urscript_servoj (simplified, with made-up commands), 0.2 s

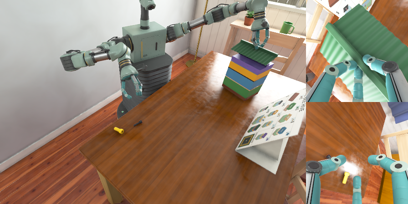R joints 107 70 -85 135 -149 100 -84, 504 -324 202, 76 -7 -64, 28 -87 42, 50, tips 0 -33 146, 28 17 146, -28 17 146. L joints 132 46 -110 52 -107 106 -132, 614 460 338, 47 -5 -88, -22 -97 -6, 12, tips 0 22 150, 3 -6 146, -12 -3 146. Torso joints 181. Base. Camera 1152 -635 807, -62 40 -68, 52 85 3
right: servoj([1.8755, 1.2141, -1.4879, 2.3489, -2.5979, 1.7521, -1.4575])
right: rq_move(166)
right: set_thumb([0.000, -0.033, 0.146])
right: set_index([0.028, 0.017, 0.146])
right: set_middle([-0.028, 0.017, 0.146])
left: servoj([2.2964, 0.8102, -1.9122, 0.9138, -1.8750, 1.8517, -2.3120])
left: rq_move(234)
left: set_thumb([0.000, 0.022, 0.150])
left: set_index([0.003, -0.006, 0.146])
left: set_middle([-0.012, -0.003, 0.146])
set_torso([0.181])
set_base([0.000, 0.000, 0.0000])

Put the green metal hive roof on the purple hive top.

right: servoj([1.8753, 1.2151, -1.4878, 2.3492, -2.5978, 1.7517, -1.4575])
right: rq_move(165)
right: set_thumb([0.000, -0.033, 0.147])
right: set_index([0.029, 0.017, 0.147])
right: set_middle([-0.029, 0.017, 0.147])
left: servoj([2.2968, 0.8157, -1.9159, 0.9085, -1.8716, 1.8572, -2.3373])
left: rq_move(255)
left: set_thumb([0.000, 0.007, 0.145])
left: set_index([0.004, 0.003, 0.144])
left: set_middle([-0.017, 0.002, 0.147])
set_base([0.000, 0.000, 0.0001])
